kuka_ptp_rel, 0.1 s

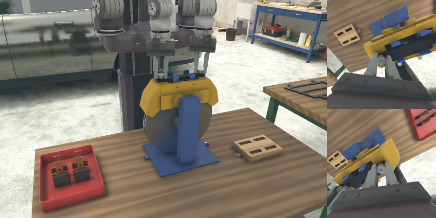R joints -20 10 38 103 1 28 -140, 374 -76 1064, 1 1 -100, -36 -93 -1, 23. L joints -18 11 36 105 0 28 166, 373 87 1064, 1 0 -100, -53 -85 0, 24. Torso joints 848. Base. Camera 1196 -398 1377, -82 33 -46, 37 93 1

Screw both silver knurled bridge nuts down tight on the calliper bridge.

R: PTP_REL {A1 -0.08, A2 -0.04, A3 0.00, A4 0.04, A5 -0.02, A6 0.00, A7 0.09}
R: GRIP(0.0)
L: PTP_REL {A1 -0.05, A2 -0.06, A3 -0.02, A4 0.04, A5 0.01, A6 0.03, A7 0.04}
L: GRIP(0.0)
